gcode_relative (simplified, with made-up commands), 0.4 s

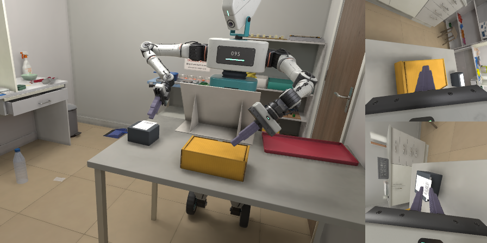R 435 -367 106, 81 -7 -58, -58 5 -81, 18. L 691 81 138, 28 -67 -69, -2 -72 70, 0. Base. Camera 1628 119 531, -91 -24 -33, -28 96 6

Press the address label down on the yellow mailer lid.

T1 G91 G1 X-1.4 Y6.4 Z-15.1 A-0.1 B-6.2 C0.1 S18.4
